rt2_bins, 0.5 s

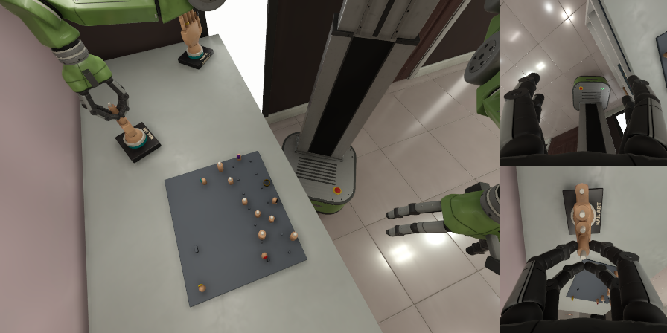R 428 -674 177, 10 12 -99, -81 58 -1, 14, tips 18 -15 146, 18 15 146, -18 8 144, -18 -6 144. L 561 106 167, 0 0 -100, 0 -100 0, 126, tips 18 74 147, 18 -74 147, -18 -74 147, -18 74 147. Base. Camera 752 -218 638, -47 -13 -87, -24 97 -1

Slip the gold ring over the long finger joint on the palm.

0 128 129 144 128 128 128 202 128 123 128 128 134 128 128 137 130 128 117 130 128 128 128 128 128 128 0 128 128 128 128 128 128 128 128 128 128 128 128 128 128 128
